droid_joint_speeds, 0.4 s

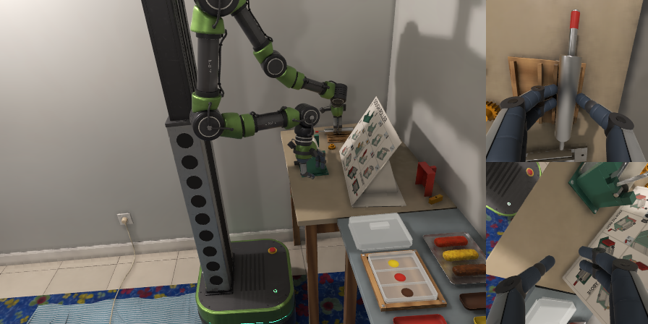R joints -16 -19 106 -10 -100 -27, 352 -143 921, 34 25 -91, 65 64 41, 36, tips 0 -27 146, 12 26 146, -12 26 146. L joints 8 19 45 -49 -62 -81, 535 369 832, 1 6 -100, 11 99 7, 27, tips 0 22 146, 12 -22 147, -12 -22 147. Torso joints 830. Base. Camera 188 -1307 1659, -8 86 -50, 99 2 -12

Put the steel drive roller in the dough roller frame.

[0.00, 0.00, 0.00, 0.00, 0.00, 0.00, 0.72, 0.000, 0.000, 0.000, 0.000, 0.000, 0.000, 0.000, 0.000, 0.000, 0.00, 0.00, 0.01, 0.00, 0.00, 0.00, 0.93, 0.000, -0.071, -0.039, 0.000, 0.048, -0.024, 0.000, 0.048, -0.024, 0.000, 0.000, 0.000, 0.000]
